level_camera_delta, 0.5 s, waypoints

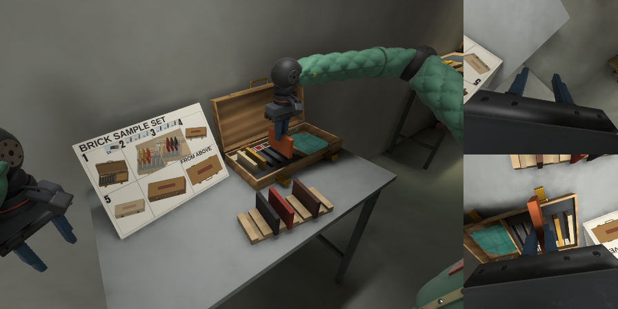R 149 397 685, 0 100 0, -87 0 -49, 14. L -340 364 248, 0 100 0, -38 0 -93, 48. Camera 577, -3 56 83, 100 5 0

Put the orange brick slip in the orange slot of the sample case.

R455550570501499500486 L500500500
